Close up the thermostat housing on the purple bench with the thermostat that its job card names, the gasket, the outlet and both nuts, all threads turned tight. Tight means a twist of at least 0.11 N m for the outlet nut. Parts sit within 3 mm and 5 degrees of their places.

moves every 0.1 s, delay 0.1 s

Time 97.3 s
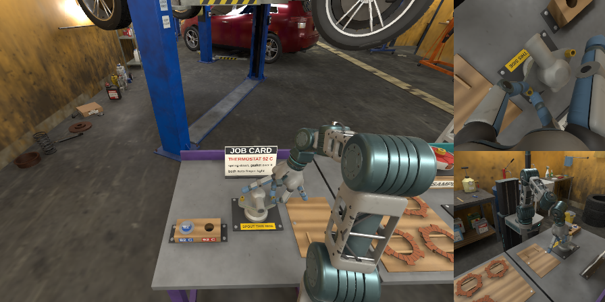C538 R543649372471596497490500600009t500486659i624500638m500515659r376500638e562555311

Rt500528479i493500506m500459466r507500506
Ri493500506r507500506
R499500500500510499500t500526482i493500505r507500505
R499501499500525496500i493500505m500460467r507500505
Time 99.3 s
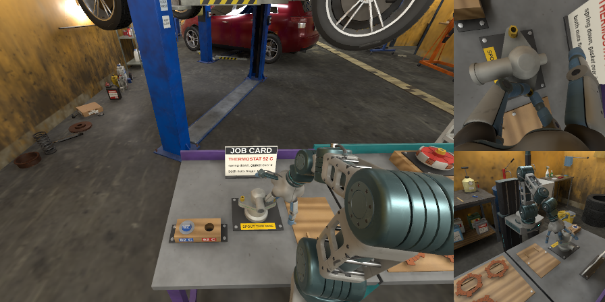C538 R543649371480593531583500555006t500489656i603500654m500514658r401500655e553553289

Rt500499500i501500499m500501500r498500499
Rt500498500m500503500
R501503500t500496500m500504500
Rt500492501i508500496m500507500r492500496
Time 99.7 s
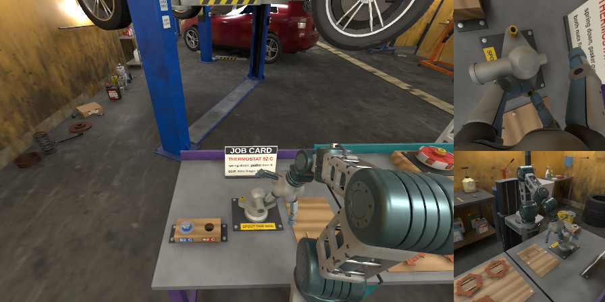C538 R543649371480593531584500555010t500487655i603500653m500516658r399500654e553553289

Rt500489502i514500491m500506500r486500491
Rt500488503i513500491r486500490
Rt500489503m500501499r488500491
R499501500498487498500t500490504i506500495r489500492
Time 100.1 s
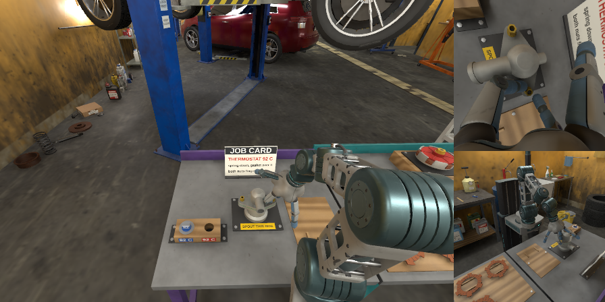C538 R543649372480593531584500555023t500480655i616500645m500522658r386500646e553553289

R500499501496467496500t500491504i506500495
R501499502494454494500t500493503i505500495r495500496
R501501502495449493500i504500496
R500501502498448495500t500499500r499500499
